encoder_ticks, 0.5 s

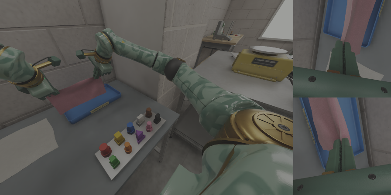R joints 101 38 -69 80 -131 88 -83, 707 -201 219, 54 26 -80, 82 5 57, 2. L joints 117 8 -94 69 -125 78 -47, 694 -18 217, 57 -19 -80, -82 -5 -57, 2. Torso joints 217. Base. Camera 182 -60 460, 55 -54 -63, -70 -71 0
3202,2476,1268,2955,561,3048,1107,2,3379,2141,978,2832,623,2940,1513,2,217,0,0,2048

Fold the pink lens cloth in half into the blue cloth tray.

3202,2475,1268,2958,559,3049,1110,0,3379,2141,978,2833,623,2939,1513,0,217,0,0,2048
